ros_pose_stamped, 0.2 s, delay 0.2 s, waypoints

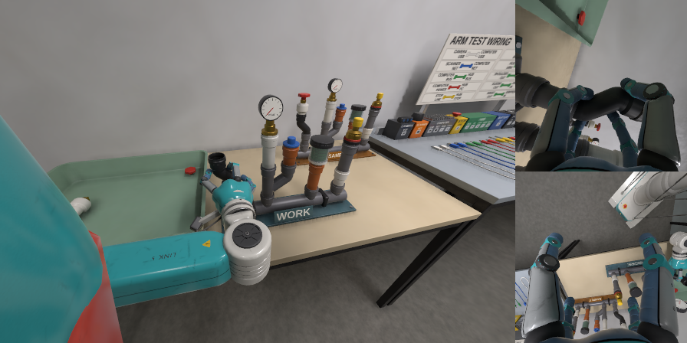R 486 -99 459, 0 0 -100, 0 100 0, 126, tips 0 -73 123, 72 0 123, 0 72 123, -72 0 123. L 348 355 162, 51 86 -4, -80 48 37, 73, tips 0 44 123, 23 0 123, 0 -42 123, -21 0 123. Base. Head 43 33. Camera 141 61 406, 61 57 -55, 68 -73 0
right_pose: {position: {x: 0.4863, y: -0.0992, z: 0.4585}, orientation: {x: 0.000, y: -1.000, z: 0.000, w: 0.001}}
right_gripper: {position: 0.1261}
right_thumb: {thumb_x: 0.0000, thumb_y: -0.0726, thumb_z: 0.1232}
right_index: {index_x: 0.0724, index_y: 0.0000, index_z: 0.1233}
right_middle: {middle_x: 0.0000, middle_y: 0.0724, middle_z: 0.1233}
right_ring: {ring_x: -0.0724, ring_y: 0.0000, ring_z: 0.1233}
left_pose: {position: {x: 0.3480, y: 0.3554, z: 0.1622}, orientation: {x: -0.234, y: 0.680, z: 0.451, w: 0.528}}
left_gripper: {position: 0.0726}
left_thumb: {thumb_x: 0.0000, thumb_y: 0.0441, thumb_z: 0.1228}
left_index: {index_x: 0.0231, index_y: 0.0000, index_z: 0.1232}
left_middle: {middle_x: 0.0000, middle_y: -0.0419, middle_z: 0.1226}
left_ring: {ring_x: -0.0208, ring_y: 0.0000, ring_z: 0.1229}
base: {forward: 0.0000, left: 0.0000, turn_left: 0.000}
head: {pan: 0.749, tilt: 0.579}

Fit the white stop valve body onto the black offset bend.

right_pose: {position: {x: 0.4869, y: -0.0987, z: 0.4589}, orientation: {x: 0.000, y: -1.000, z: 0.000, w: 0.000}}
right_thumb: {thumb_x: 0.0000, thumb_y: -0.0725, thumb_z: 0.1232}
right_index: {index_x: 0.0723, index_y: 0.0000, index_z: 0.1233}
right_middle: {middle_x: 0.0000, middle_y: 0.0723, middle_z: 0.1233}
right_ring: {ring_x: -0.0723, ring_y: 0.0000, ring_z: 0.1233}
left_pose: {position: {x: 0.3185, y: 0.3266, z: 0.1636}, orientation: {x: -0.232, y: 0.681, z: 0.453, w: 0.527}}
left_gripper: {position: 0.0880}
left_thumb: {thumb_x: 0.0000, thumb_y: 0.0510, thumb_z: 0.1230}
left_index: {index_x: 0.0485, index_y: 0.0000, index_z: 0.1223}
left_middle: {middle_x: 0.0000, middle_y: -0.0487, middle_z: 0.1228}
left_ring: {ring_x: -0.0474, ring_y: 0.0000, ring_z: 0.1230}
base: {forward: 0.0001, left: 0.0002, turn_left: 0.000}
